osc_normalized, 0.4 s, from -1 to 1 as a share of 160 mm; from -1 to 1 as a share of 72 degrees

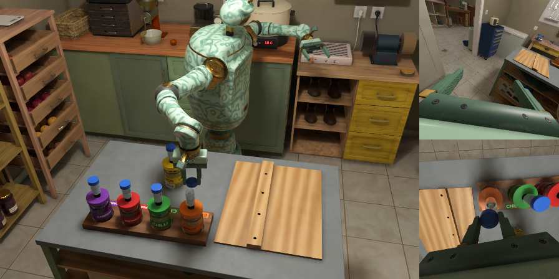R 213 -763 247, -1 -1 -100, -94 -35 1, 38. L 433 375 266, 61 -72 -34, -76 -65 1, 110. Base. Camera 689 -1646 1125, -34 74 -58, 92 39 -3

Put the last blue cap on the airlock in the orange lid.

[-0.025, -0.069, -0.007, 0.000, 0.000, 0.000, 0.49, 0.000, 0.000, 0.000, 0.000, 0.000, 0.000, -1.00, 0.000, 0.000, 0.000]
